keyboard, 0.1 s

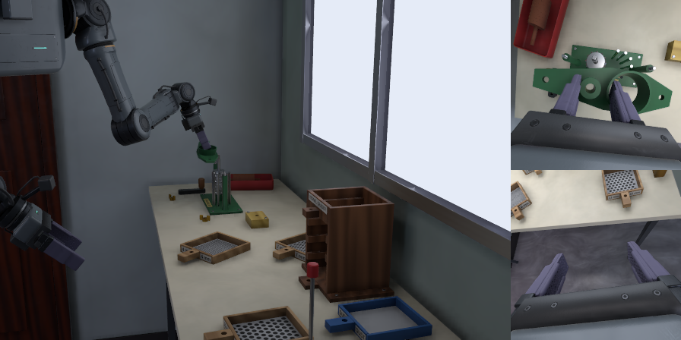R -362 418 1042, 70 67 25, 34 0 -94, 94. L -183 377 2003, 35 92 18, 20 11 -97, 46. Base. Camera 1408, 0 23 97, 100 0 0

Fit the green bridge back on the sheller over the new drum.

L> d16 f2 w4 k2 q1 l1 x10
